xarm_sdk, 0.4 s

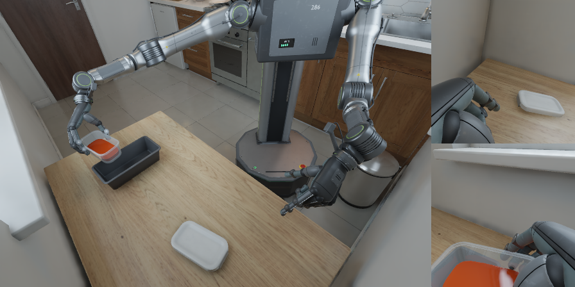R 589 -835 127, 28 47 -84, 86 -51 0, 75, tips 18 11 148, 25 108 151, 5 101 150, -15 102 145, -32 100 132. L 810 -149 121, -19 -70 -68, -97 26 0, 83, tips 18 13 147, 18 -124 148, 8 -52 88, -12 -48 79, -25 -47 71. Camera 1202 -302 680, -73 -8 -67, -5 100 -7
right.set_servo_cartesian([588.6, -835.5, 127.4, 180.0, -33.3, 59.4])
right.set_gripper_position(562)
right.move_thumb(18.5, 10.9, 148.1)
right.move_index(24.8, 107.7, 150.7)
right.move_middle(4.7, 100.7, 149.6)
right.move_ring(-14.9, 102.1, 144.9)
right.move_little(-31.6, 100.0, 131.6)
left.set_servo_cartesian([810.0, -148.7, 120.5, -179.9, -46.8, -105.0])
left.set_gripper_position(614)
left.move_thumb(18.2, 12.6, 147.0)
left.move_index(18.0, -123.9, 147.8)
left.move_middle(7.5, -51.5, 88.3)
left.move_ring(-11.7, -48.2, 78.6)
left.move_little(-25.5, -46.8, 70.6)

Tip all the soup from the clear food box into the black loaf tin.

right.set_servo_cartesian([587.0, -841.6, 128.1, 179.9, -33.2, 59.2])
right.set_gripper_position(453)
right.move_thumb(19.1, 34.1, 146.2)
right.move_index(24.9, 102.5, 151.3)
right.move_middle(4.7, 81.6, 145.5)
right.move_ring(-14.9, 101.6, 144.9)
right.move_little(-32.7, 104.1, 130.2)
left.set_servo_cartesian([810.1, -148.4, 120.5, -180.0, -46.8, -105.0])
left.set_gripper_position(612)
left.move_thumb(18.2, 12.5, 147.1)
left.move_index(17.9, -123.8, 148.0)
left.move_middle(7.5, -52.1, 87.5)
left.move_ring(-11.7, -48.3, 78.8)
left.move_little(-25.2, -46.8, 70.6)
